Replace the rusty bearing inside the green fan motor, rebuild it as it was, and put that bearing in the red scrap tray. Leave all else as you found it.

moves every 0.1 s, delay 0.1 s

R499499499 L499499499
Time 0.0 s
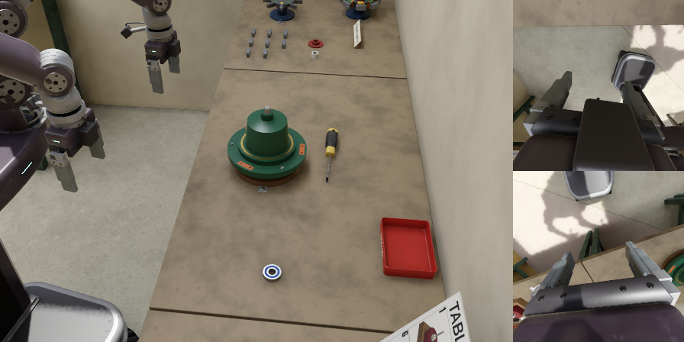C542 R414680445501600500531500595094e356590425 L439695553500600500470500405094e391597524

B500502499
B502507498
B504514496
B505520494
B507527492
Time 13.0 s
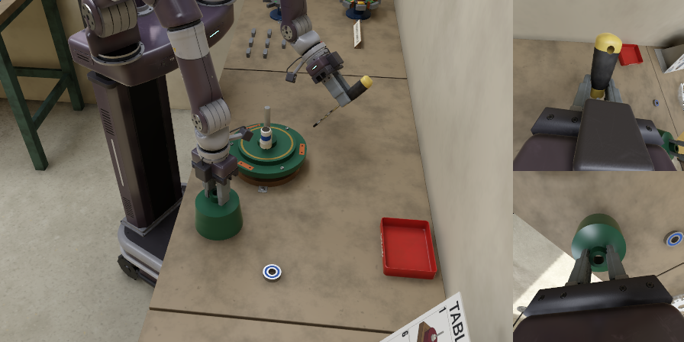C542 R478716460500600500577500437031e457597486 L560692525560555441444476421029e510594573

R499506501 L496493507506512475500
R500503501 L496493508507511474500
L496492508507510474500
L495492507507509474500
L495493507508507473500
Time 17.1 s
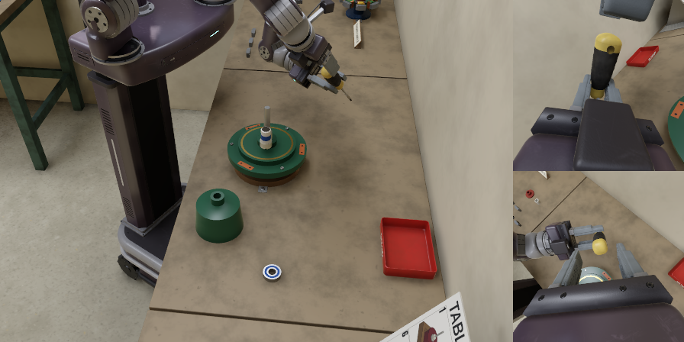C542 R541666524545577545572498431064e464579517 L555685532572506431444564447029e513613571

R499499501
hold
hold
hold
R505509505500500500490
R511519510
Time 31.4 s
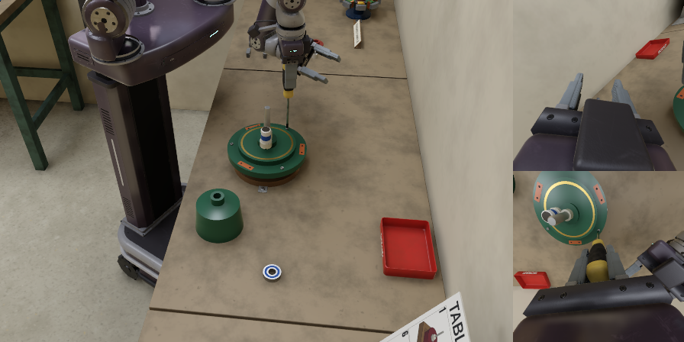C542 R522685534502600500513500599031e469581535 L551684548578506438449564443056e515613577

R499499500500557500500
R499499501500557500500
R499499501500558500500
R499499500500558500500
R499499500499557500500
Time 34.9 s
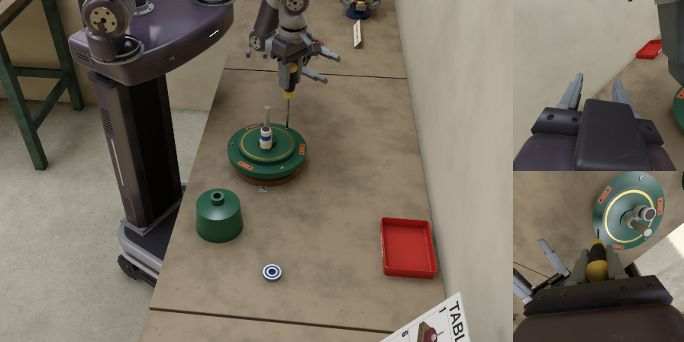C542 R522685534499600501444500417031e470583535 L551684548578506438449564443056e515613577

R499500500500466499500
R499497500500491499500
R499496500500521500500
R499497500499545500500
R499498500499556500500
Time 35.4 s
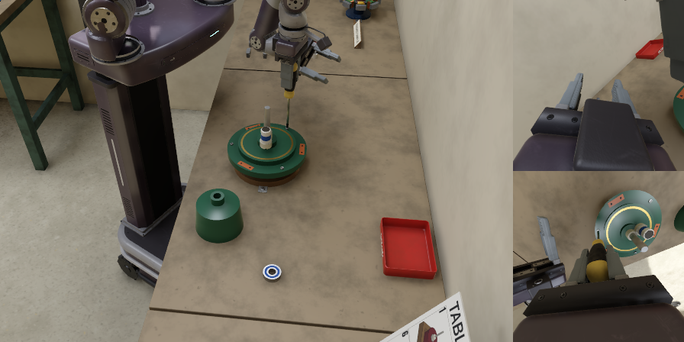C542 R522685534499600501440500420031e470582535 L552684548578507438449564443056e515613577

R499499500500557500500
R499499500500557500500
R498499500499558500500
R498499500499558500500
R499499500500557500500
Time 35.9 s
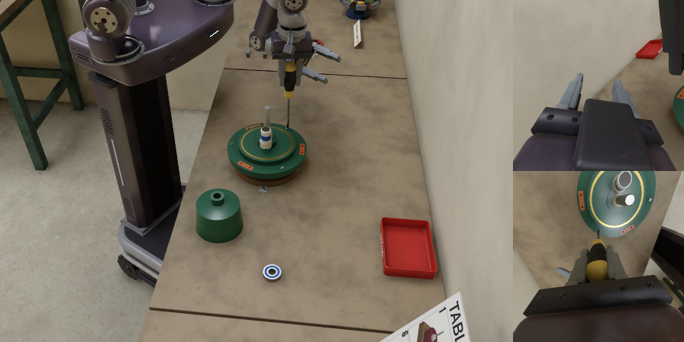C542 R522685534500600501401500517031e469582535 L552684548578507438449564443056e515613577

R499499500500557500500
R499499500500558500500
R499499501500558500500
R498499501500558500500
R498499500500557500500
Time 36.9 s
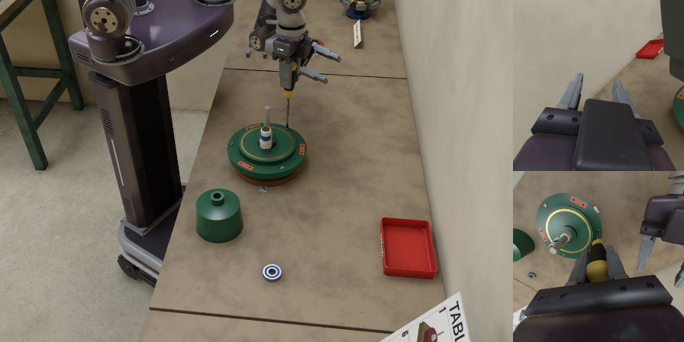C542 R522685534501600500570500571031e469582535 L552684548578507438449564443056e515613577

R499499500499557500500
R499499500499558500500
R499499500500558500500
R499499500500553499500
R499502500500533499500
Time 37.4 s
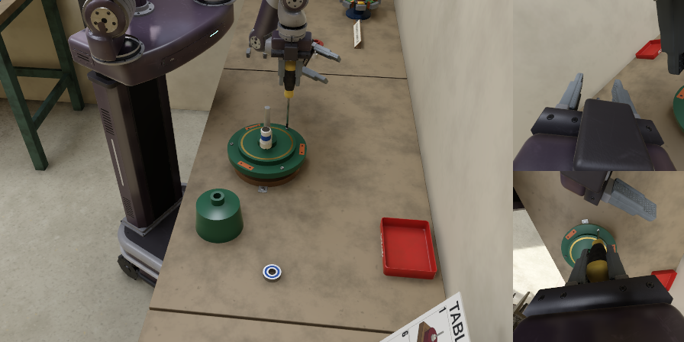C542 R522685534500600499596500473031e469582536 L552684548578507438449564443056e515613577

R498504500500512500500
Re506500499
hold
hold
hold
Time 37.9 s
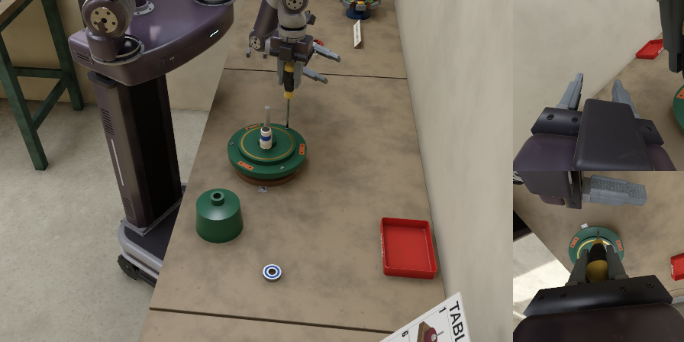C542 R522685534500600499593500463031e470582535 L551684548578507438449564443056e515613577

R499502500500476500500
R499502500500451500500
R498502500500442499500
R498503499500442499500
R499503499500441500500
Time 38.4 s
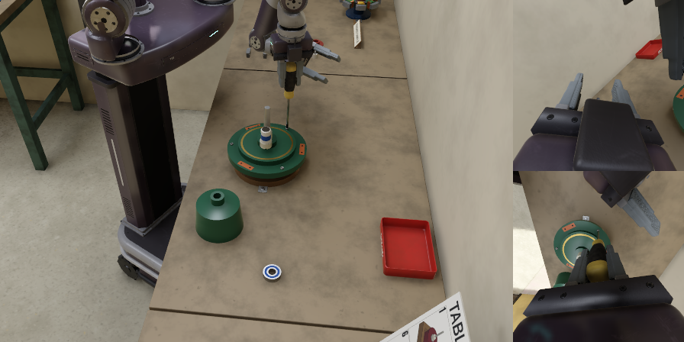C542 R522685534501600500592499540031e470582535 L551684548578506438449564443056e515613577

R499503499499442500500
R498503500499441499500
R498503499499442499500
R499503499499441499500
R499503499499441500500
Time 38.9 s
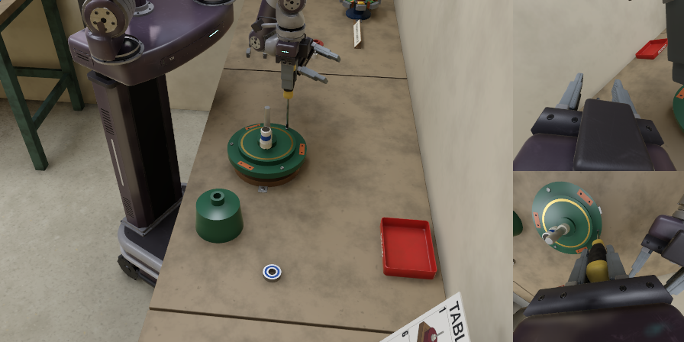C542 R522685534502600501508499600031e469582535 L551684548578506438449564443056e515613577

R499503499499441500500
R499503499499441499500
R499503499499442499500
R499503499499441499500
R499503499500441499500
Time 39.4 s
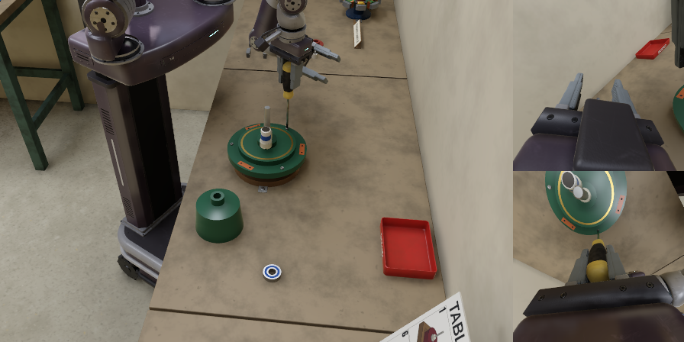C542 R522685534500600502415499552031e470582535 L551684548578506438449564443056e515613577

R500503499500442499500
R500503500500442499500
R499503500500442498500
R499503500500441498500
R499503500500441499500
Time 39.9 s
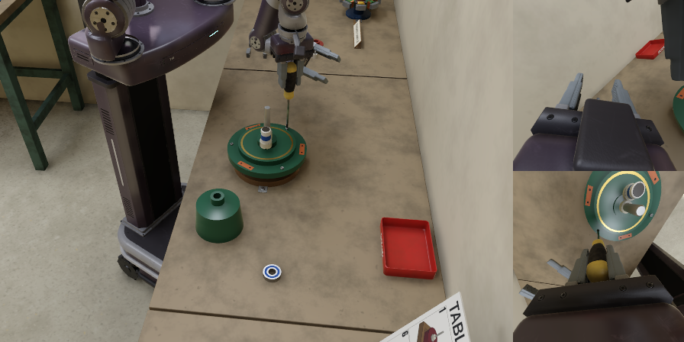C542 R522685534499600502414500449031e470583535 L551684548578506438449564443056e515613577

R500503500500441499500
R499502500500445499500
R499500500500465499500
R499497500500491499500
R499496500500522499500
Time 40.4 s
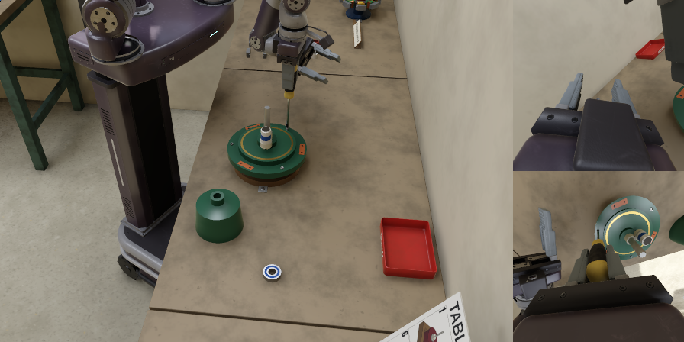C542 R522685534498600501469500405031e470583535 L552684548578507438449564443056e515613577

R499497500499545499500
R498499500499555500500
R498499500500557500500
R499499500500558500500
R499499500500557501500
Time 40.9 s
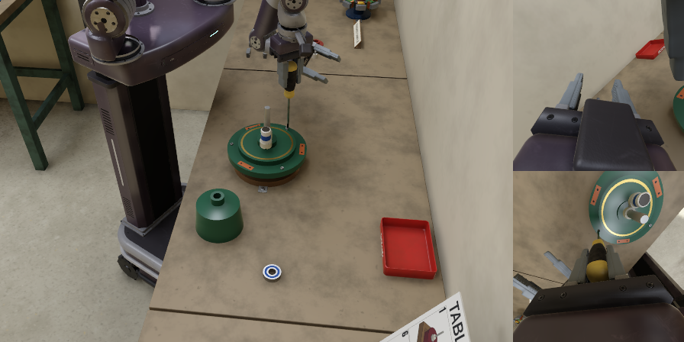C542 R522684534500600502404501473031e469582535 L551684548578507438449564443056e515613577

R498499500500558501500
R498499500499558500500
R499499500499557500500
R499499500500557500500
R499499500500557500500
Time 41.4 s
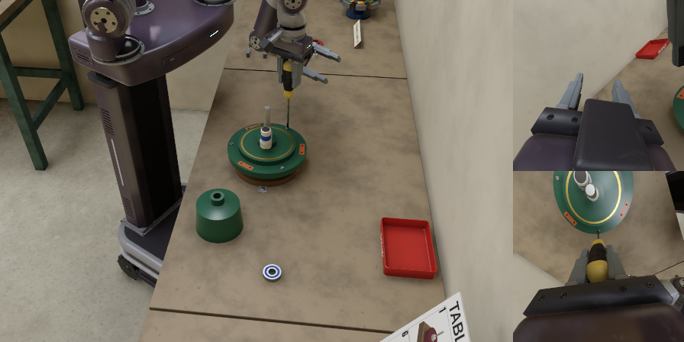C542 R522684534501600501432500573031e469582535 L551684548578506438449564443056e515613577

R499499500500557500500
R499499501500558500500
R498499501500558500500
R498499500500557500500
R499499500499558500500
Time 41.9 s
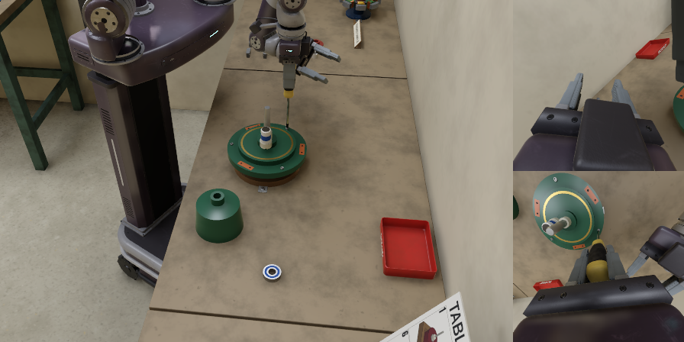C542 R522684534501600500533500594031e469582535 L551684548578506438449564443056e515613577

R499499500499558500500
R499499501500557499500
R499499500500557499500
R499499500500558500500
R499499500500558500500
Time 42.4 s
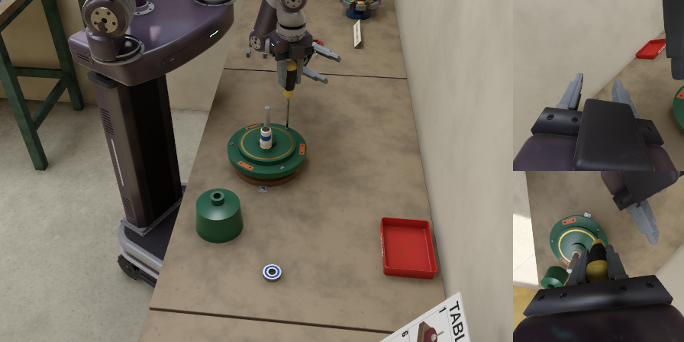C542 R522685534500600499599500514031e469582536 L551684548578507438449564443056e515613577

R499499500500553500500
R499502500500533500500
R499504500
R499503500499502500500
Re503497500
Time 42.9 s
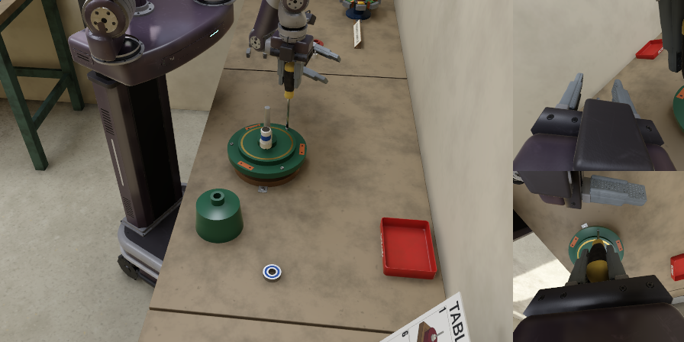C542 R522685534499600499593500463031e470583535 L551684548578506438449564443056e515613577

hold
hold
R498502499500475499500
R498502499500451499500
R498503500500442499500
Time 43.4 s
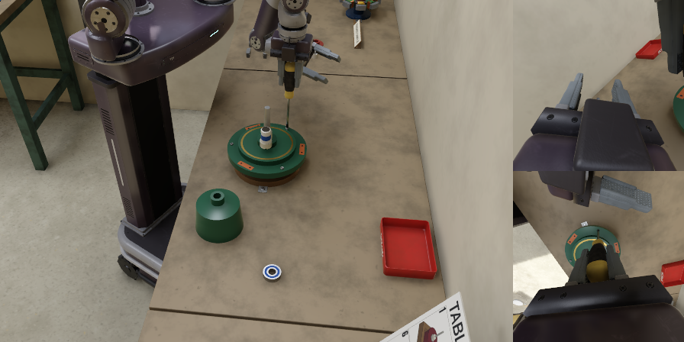C542 R522685534500600500600500497031e470582535 L551684548578506438449564443056e515613577

R499503500499442500500
R499503499499441500500
R499503499499441500500
R498503499499442499500
R498503499499441499500
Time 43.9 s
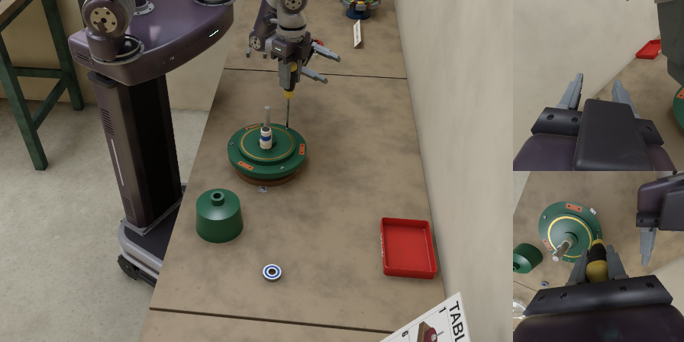C542 R522685534501600500549499587031e470582535 L551684548578506438449564443056e515613577

R499503499499441499500
R499503499499441500500
R500503499499441499500
R499503499499441499500
R499503499499442499500
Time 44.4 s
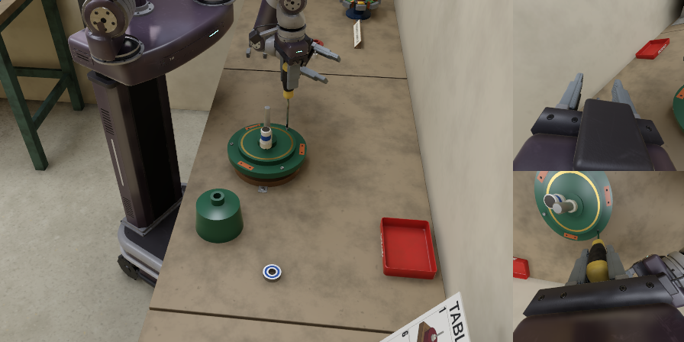C542 R522685534501600502445499584031e470582535 L551684548578506438449564443056e515613577

R499503499499441499500
R500503499499441499500
R500503499500441499500
R499503499500441499500
R499503499500441498500
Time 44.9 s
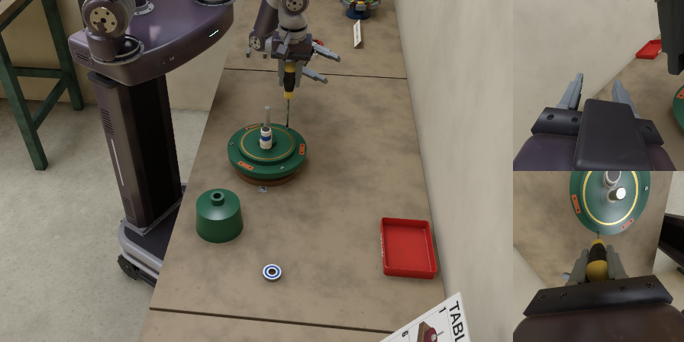C542 R522685534499600502401499489031e470582534 L551684548578506438449564443056e515613577

R499503500500442498500
R500503500500442499500
R500503500500441499500
R499502500500444499500
R499500500500465498500
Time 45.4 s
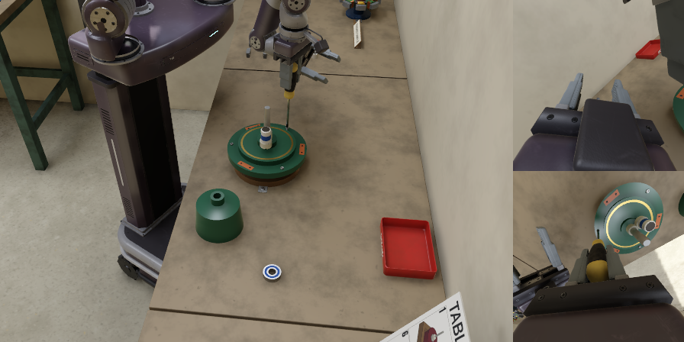C542 R522685534498600501461500408031e471583535 L551684548578507438449564443056e515613577

R499497500500491499500
R499496500500522499500
R499497500499545499500
R499498500499555500500
R498499500500557500500
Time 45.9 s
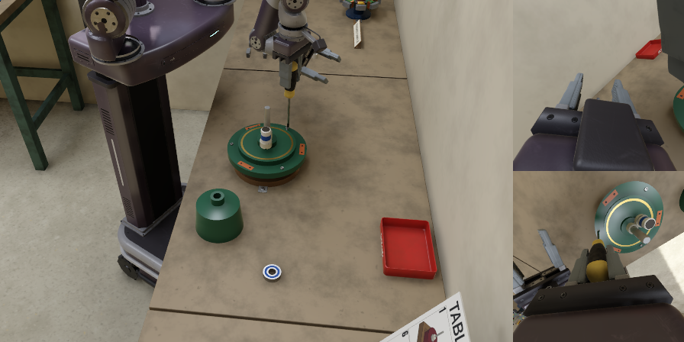C542 R522684534499600501424500435031e470582535 L551684548578506438449564443056e515613577

R499499500500557500500
R499499500500558500500
R498499500500558500500
R498499500500557501500
R498499500500558501500
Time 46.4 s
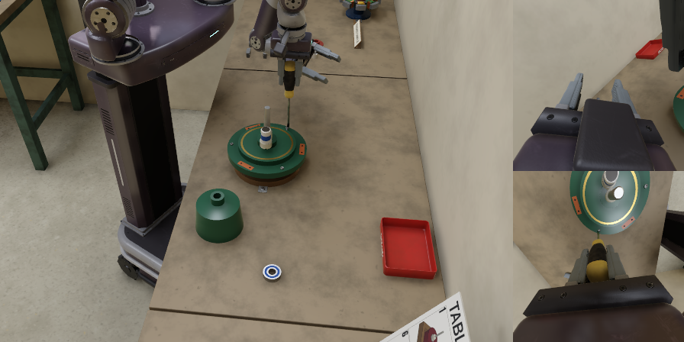C542 R522684534501600502407500538031e469582535 L551684548578506438449564443056e515613577

R499500500499557500500
R499500500499557500500
R499499500500557500500
R499499501500558500500
R499499501500558500500
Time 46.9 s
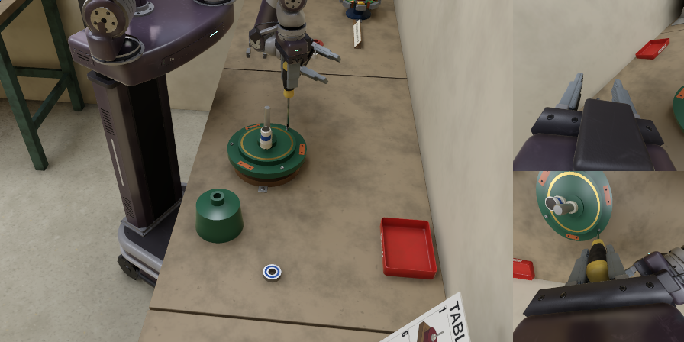C542 R522684534501600500490500600031e469581535 L552684548578507438449564443056e515613577

R498499500500558500500
R498499500500558500500
R499499500500558500500
R499499500499557500500
R499499500499557500500
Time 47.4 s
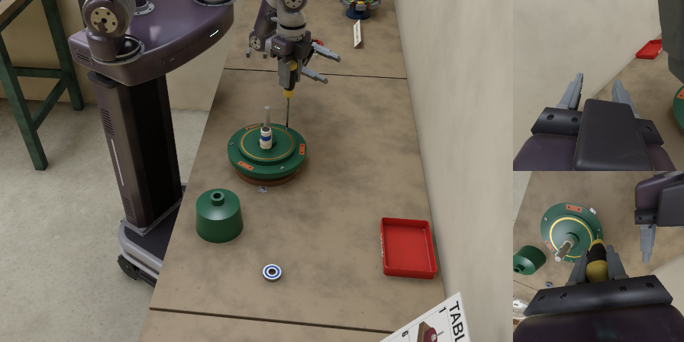C542 R522684534500600499584500555031e469582535 L551684548578507438449564443056e515613577

R499499501500557499500
R499499500500558499500
R499499500500553500500
R499502500500534500500
R499504500499512500500
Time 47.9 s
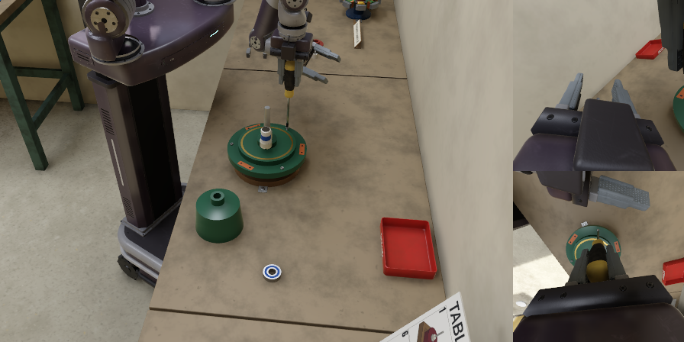C542 R522685534500600499594500465031e470582535 L551684548578507438449564443056e515613577

R499503500
hold
hold
R498502499500475499500
R498502499500450499500
